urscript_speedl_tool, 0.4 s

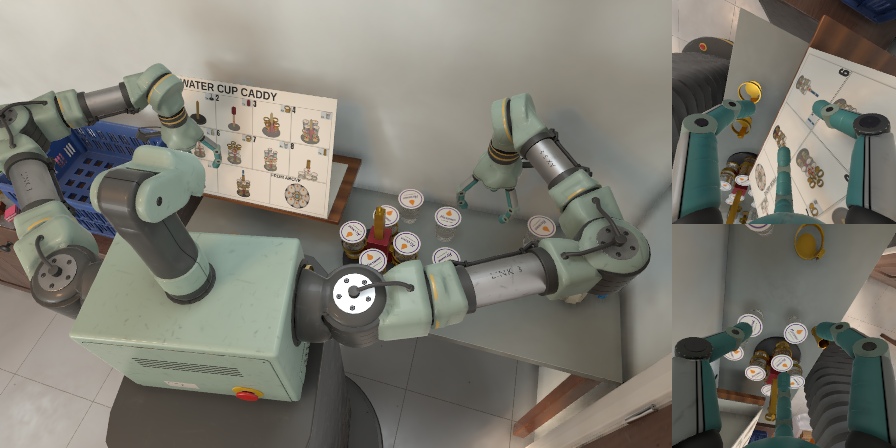R 272 809 611, -1 100 0, -48 -1 -87, 81, tips 0 -48 147, 42 25 147, -42 24 147. L -405 819 771, 0 100 0, -59 0 81, 73, tips 0 45 147, 38 -22 146, -39 -22 147. Base. Camera 1859, -6 82 57, 100 7 0

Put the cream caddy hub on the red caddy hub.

speedl(in_tool([0.263, -0.064, 0.087, 0.00, 0.00, -0.14]), a=5) # right
rq_move(109) # right
set_thumb([0.000, 0.000, 0.000]) # right
set_index([0.000, 0.000, 0.000]) # right
set_middle([0.000, 0.000, 0.000]) # right
speedl(in_tool([0.000, 0.000, 0.000, 0.00, 0.00, 0.00]), a=5) # left
rq_move(123) # left
set_thumb([0.000, 0.000, 0.000]) # left
set_index([0.000, 0.000, 0.000]) # left
set_middle([0.000, 0.000, 0.000]) # left
set_base([0.000, 0.000, 0.000])
